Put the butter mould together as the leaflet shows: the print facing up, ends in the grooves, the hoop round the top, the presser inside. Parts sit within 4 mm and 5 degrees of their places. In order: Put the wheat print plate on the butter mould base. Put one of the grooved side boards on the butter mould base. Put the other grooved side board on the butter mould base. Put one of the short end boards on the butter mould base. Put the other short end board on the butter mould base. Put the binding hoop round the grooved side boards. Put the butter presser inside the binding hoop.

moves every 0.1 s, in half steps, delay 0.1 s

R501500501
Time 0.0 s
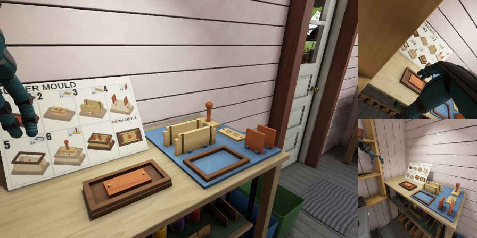C521 R462520291500600500464500593081t513490603i518589604m503590605e546503258

R501494501
R503480503e500482500
R501462504e500464500
R503446503e499450501
R501440501e496450501
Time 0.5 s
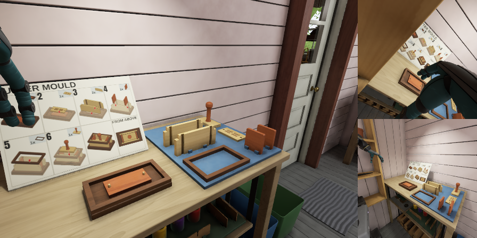C521 R462515291500600500464500593081t513490603i518589604m503590605e546500258

R501442501e496452501
R501450501e499452499
R503462503e504452499
Re507464499
hold
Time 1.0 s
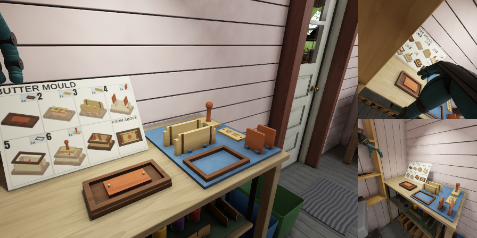C521 R462504291500600501463499593081t513490603i518589604m503590605e545489258

R501492501
hold
hold
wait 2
B504496502
B511489506
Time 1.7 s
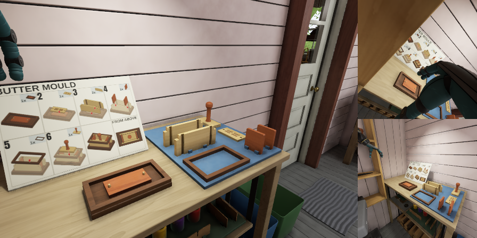C521 R461504291500600502463498593081t513490603i518589604m503590605e546487258

B519480511
R507496510 B527473514
B534467518
B539461521
B543457523
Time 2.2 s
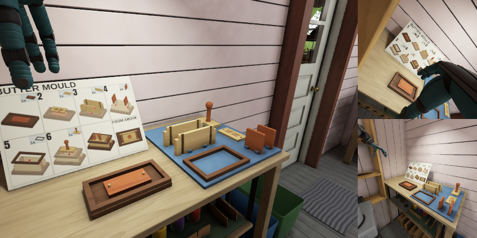C521 R467503303500600501459499591081t513490603i518589604m503590605e552487272

B545455524
B547454525
B547454526
B545455525
B542458523
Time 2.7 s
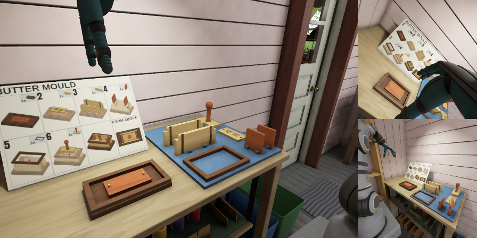C521 R474504326500600500451500587081t513490603i518589604m503590605e562487303

B537462520
B532468517
B525475513
B517483509
B509491505
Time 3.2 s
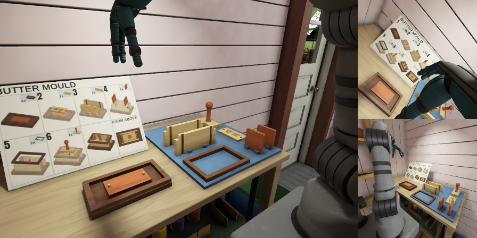C521 R479504343500600500445500584081t513490603i518589604m503590605e568487327

hold
hold
hold
hold
hold
R509498511500504500500t500505501i500495501m500495500
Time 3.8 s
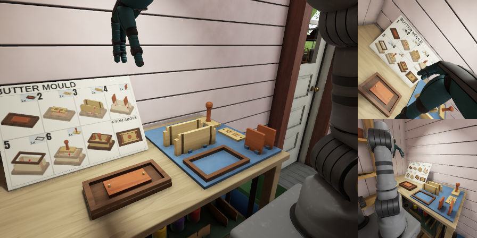C521 R479504343500600500445500583081t513490603i518589604m503590605e568487330

R518498524500510500500
R537498548500520500500m500495500
R552498566500528500500t500506501i500497501m500499500
R567498583500536500500t500501500i500499500m500499500
R574498593500540500500
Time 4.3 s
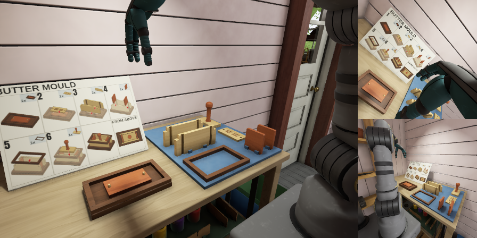C521 R484504351500600500454500589076t513496605i518584606m503584605e572486331

R577504599500542500500
R577512599500542500500i500501500
R575526595500542500500t500499500
R571542590500540500500
R567556586500538500500
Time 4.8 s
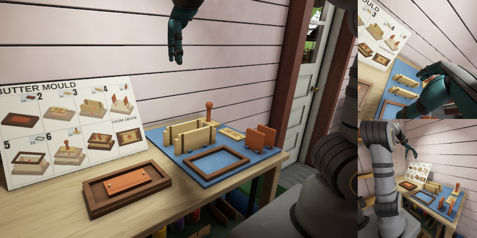C521 R502506372500600500486500599076t513495604i518584605m503584605e581485332

R564566583500536497500
R564570580500536497500
R564574580500536500500
R562574579500534500500
R562572579500534500500
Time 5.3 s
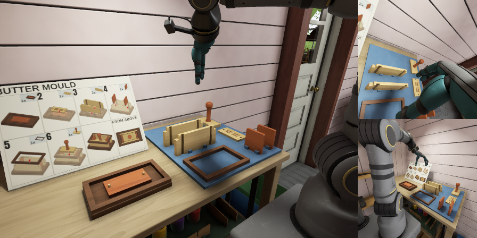C521 R517521392500600500516500599076t513495604i518584606m503584605e586485332

R562572579501534499500
R562572579500534500500
R561574580500534500500
R561574580501536501500
R562572579503536500500
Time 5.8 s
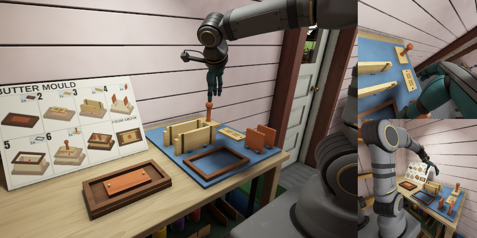C521 R532538410500600499542501591076t513495604i518584606m503584605e582485334

R564572580501534499500
R564572580500534500500
R562574579500534500500
R562572579501534501500
R561574578501534499500e441532560
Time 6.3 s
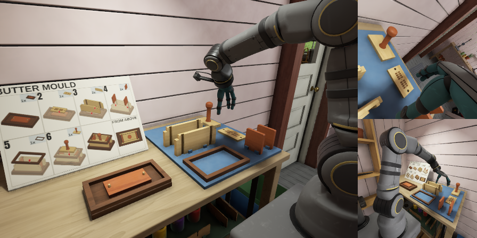C521 R546556428500600499566501575076t513495604i518584606m503584605e571487343

R557578573503532500500
R548580565503528500500
R535576547501520501500
R521566527500512500500
R509546511
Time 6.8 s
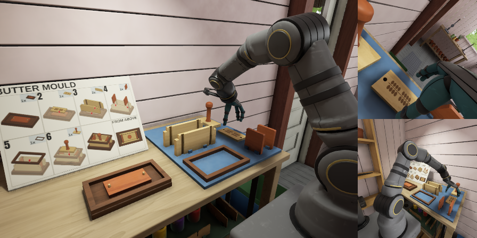C521 R559574444500600500582500557076t513495604i518584606m503584605e559496358

R501528504
R501512501
hold
hold
hold
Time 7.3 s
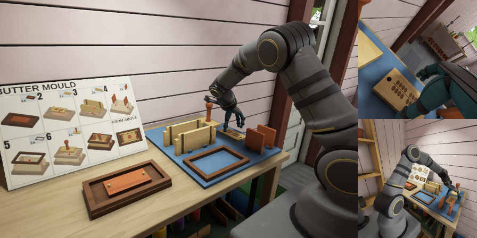C521 R560581445500600500584500555076t513495604i518584606m503584605e557499361

hold
R499508499
R499516496
R499526496
R500528500
R500522500
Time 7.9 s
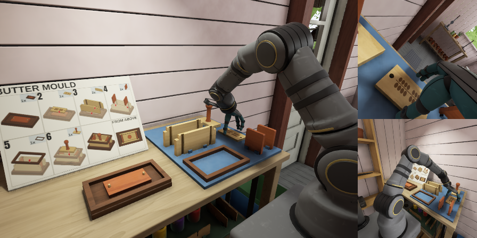C521 R560584445500600500584500555076t513495604i518584606m503584605e556499361

R500514500
hold
hold
R501500501
Rt500505500i500496500m500495500
hold
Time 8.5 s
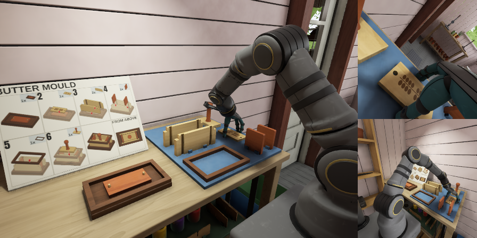C521 R559587445500600500584500555076t513495604i518583606m503584605e555501362

Rt500505500i500496500m500495500
Rt500505500i500497500m500495500
Rt500505500i500496500m500495500
Rt500505500m500495500
Rt500505500i500497500m500495500
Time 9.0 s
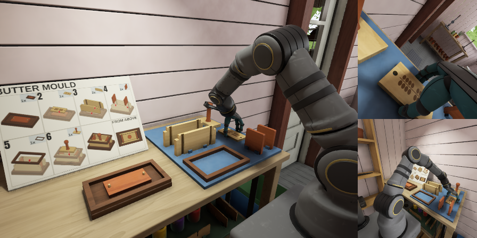C521 R559587445500600500584500555060t513503605i518576606m504575605e555501362

Rt499500500i500496500m500499500
Rt500499500
Rt500502500i500501500
Rt500508500i500499500m500498500
Rt500509500i500498500
Ri500497500m500497500
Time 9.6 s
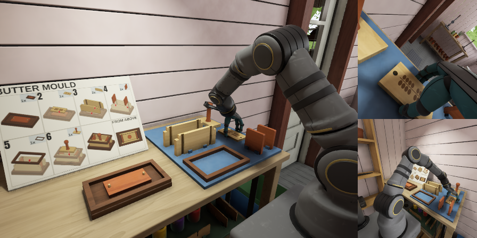C521 R559587445500600500584500555057t513505604i518575606m504574605e555501362

Ri500496500m500496500
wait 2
R500490500
R499474499
R490448493500496500500
R480426483500490500500
R462412468500480500500
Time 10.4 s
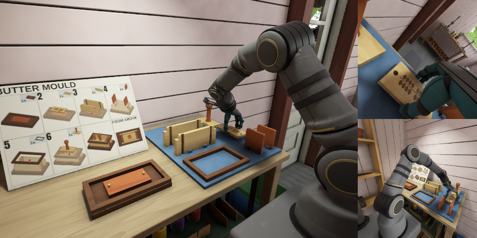C521 R558581444500600500583500556056t513505604i518574605m504574606e556499361

R445410451500472500500
R431416439500466500500
R422426431500462500500
R415446427500460500500
R411466422497458500500
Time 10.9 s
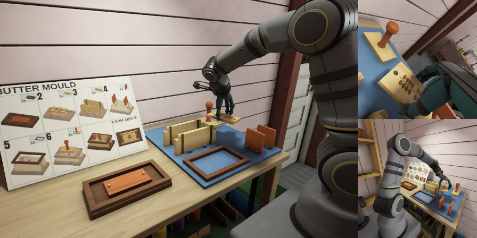C521 R544561431500600501566500575056t513505604i518574605m504574606e565490347

R406484421497456500500
R406494421499454499500
R406498421500454500500
R409500421499456501500
R408500420499456501500
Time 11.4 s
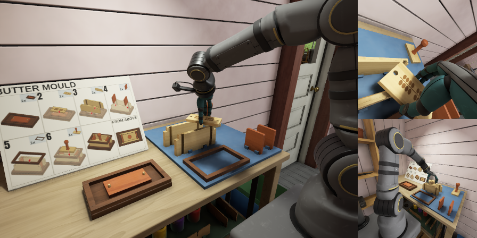C521 R522558412501600501535499594056t513505604i518574605m504574606e571487339

R408500420499456501500
R409500421500454500500
R408500422499454501500
R408500422499454501500
R408504422499456501500
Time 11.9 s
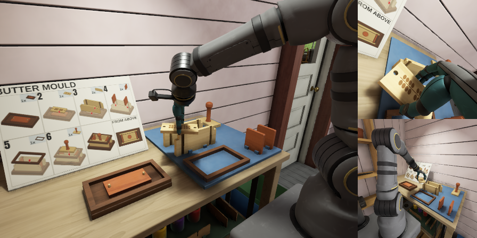C521 R500559393500600500499500600056t513505604i518574605m504574606e571486336

R409518421500456500500
R411536422500456500500t501507500m500496499
R415554427499458501500
R419566431499460501500
R425572437499464501500
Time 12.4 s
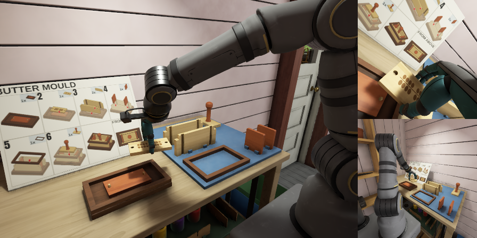C521 R479566375500600500464500593056t514505605i518574605m503574605e563489335

R433568442499468501500
R452552458499476501500
R470532473499484501500
R486514489
R496504499
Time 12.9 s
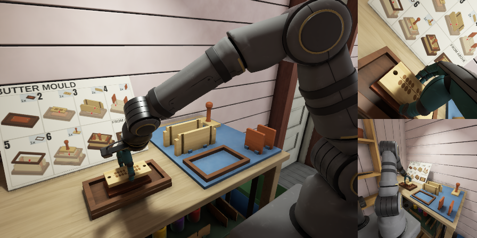C521 R466579364501600500446500584056t514505605i518574605m503574605e551493335

hold
hold
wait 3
R503498506
hold
hold
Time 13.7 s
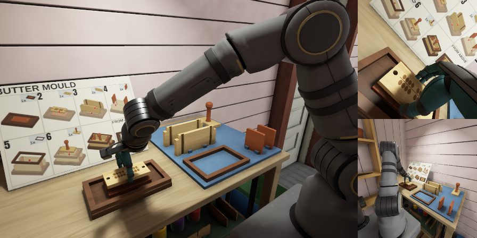C521 R466579364500600500445500584056t514505605i518574605m503574605e551494335

Rt499507500m500497500
hold
hold
R500504500501496501500
R500508500501494501500
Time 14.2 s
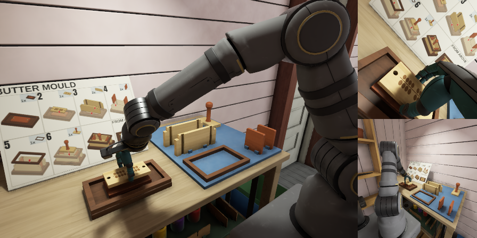C521 R466579364500600500445500584056t513505604i518574605m503574605e551494335

R501512499
R501510501
R501510501
R501508501
R501508501
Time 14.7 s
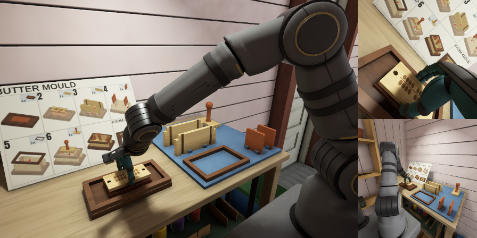C521 R466582364500600500443500582056t513505604i518574605m503574605e550494335

R501508501
hold
R501504501
hold
hold
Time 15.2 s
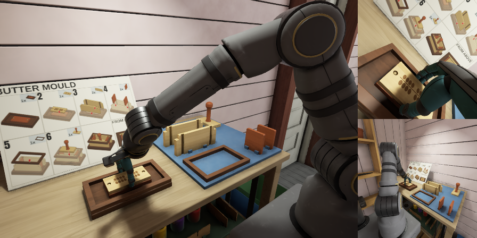C521 R466583364500600500443500582056t513505604i518574605m503574605e549495334

hold
Rt500504500i500498500m500498500
Rt499500500i500499500m500499500
Rt500499500i500501500m500501500
Rt500498500i500502500m500502500
Rt500498500i500503500m500503500
Rt500497500i500503500m500503500
Rt500495500i500504500m500504500
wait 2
Rm500501500
hold
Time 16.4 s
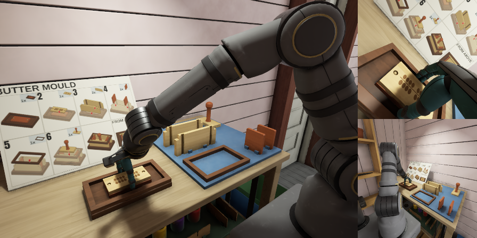C521 R466583364500600500443500582069t513499605i518580605m503580605e549495334

Rt500499500
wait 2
R501488501
R503474503
R511448511499500501500
R523428523497500506500t500502500i500498500m500497500
R544416544493500510500t500508500i500492500m500492500
R562420562490500513500t500512500i500489500m500488500
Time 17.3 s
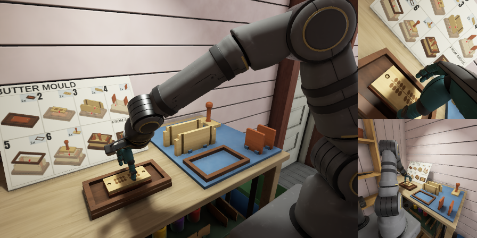C521 R467575365498600500443499582069t513498605i518580605m503580605e554492335

R578436578487500516500t500511500i500489500m500488500
R588456585487502518500t500511500i500489500m500488500
R594476590486502520500t500510500i500490500m500495500
R596492593486502520500t500508500i500495500m500495500
R596500596486500520500t500503500i500496500m500496500
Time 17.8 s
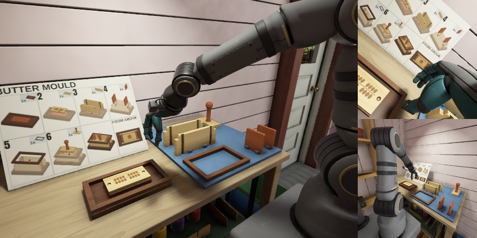C521 R485562382485598490444500583036t513515605i518563606m503563605e574486335

R596500596486502520500t500499500m500499500
R596500596486502520500t500504499i500495499m500498499
R594500593486500520500t500502500i500499500m500499500
R584502586487500518500t500504500i500498500m500498500
R572504575492500517500t499500500i500502500m500499500
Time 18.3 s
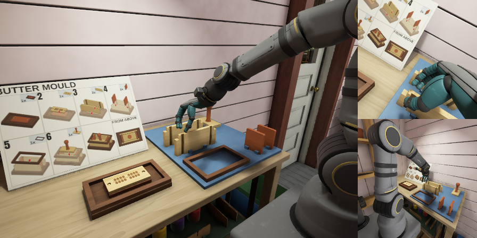C521 R507562403469593479445501584026t513520604i518557605m503560605e580485337

R552510555493500513500t500499500
R533512532497500508500
R516510516
hold
hold
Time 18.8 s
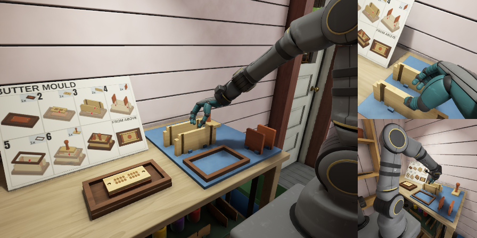C521 R518564415461588475445500584027t513519605i518559605m503559605e577486342

R499500501
hold
R499502501
R500510500
R499522499
R499536499
R500546500
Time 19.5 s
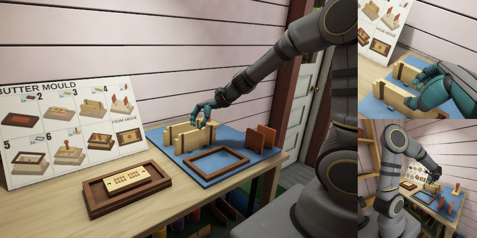C521 R518566415461588475445500584027t513519605i518559605m503559605e576487343

R500548500
R501542501
R501528501
R501518501
hold
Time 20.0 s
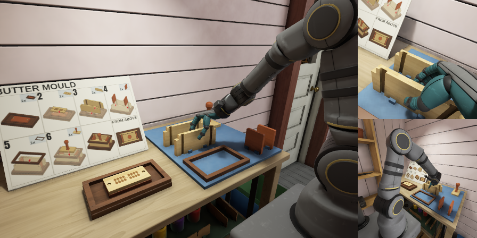C521 R518575415461588475445500584027t513519605i518559605m503559605e572488347

hold
hold
Rt500503500i500498500m500498500
Rt500505500i500496500m500496500
Rt500505500i500496500m500496500
Rt500505500i500496500m500495500
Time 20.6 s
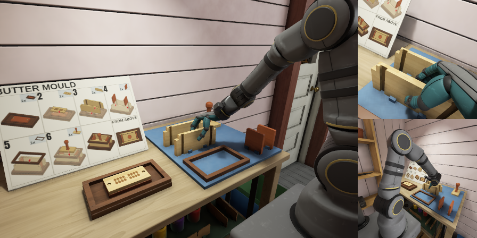C521 R518576415461588475445500584021t513523605i518557605m503556605e571488347

Rt500504500i500496500m500495500
Rt500504500i500496500m500495500
Rt500505500i500495500m500495500
Rt499500500i500495500m500501500
Ri500497500m500501500
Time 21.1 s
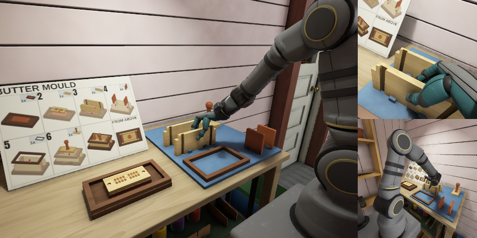C521 R518576415461588475445500584011t513527605i518551605m503551606e571488347

Rt500506498i500498499m500498499
Rt501510497i500497498m500496499
hold
hold
hold
hold
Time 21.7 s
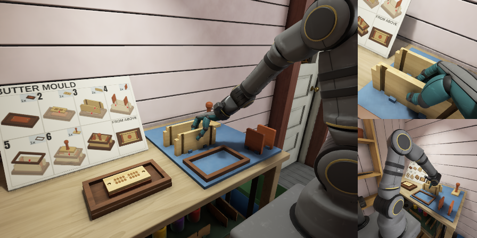C521 R518576415461588475445500584010t513528604i518551605m503551606e571488347

R500500500
R499500499
hold
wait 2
R499490501
R499478501
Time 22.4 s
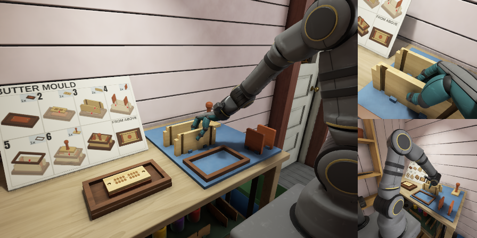C521 R518576414461588475445500584010t513528604i518551605m503551606e571488347

R490458496497500500500
R479446487496500499500
R455450472493500496500
R433464459490500493500
R412482446487500490500
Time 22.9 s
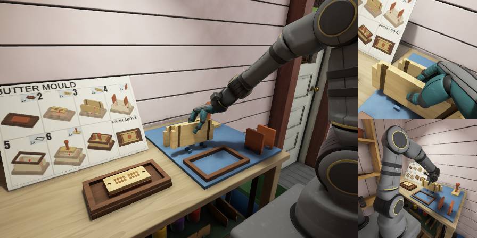C521 R514568412462588473445502584010t513528604i518551605m503551606e575487343

R401490441486500492500
R394496437486500492500
R392498435484500490500e450510496
R394500434484500490500e442514493
R394500434486500492500
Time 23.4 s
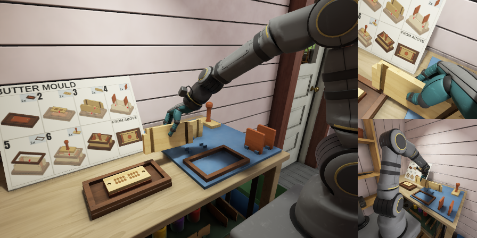C521 R491565397469587463446516582010t513528604i518551605m503551606e568488341

R395500435486502492500
R397500437484502493500t501507498i499496499m500496498
R405508442484500493500
R418516449487500493500
R442520465492500494500
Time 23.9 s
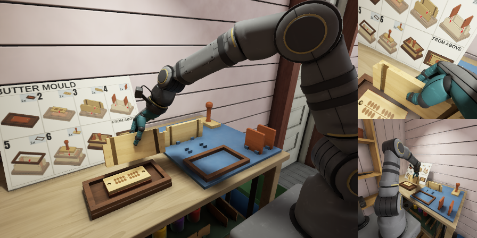C521 R467566382475584452447530580010t513528604i517551605m503550605e553493340

R466516477
R486510492
R497504497499500501500
hold
hold
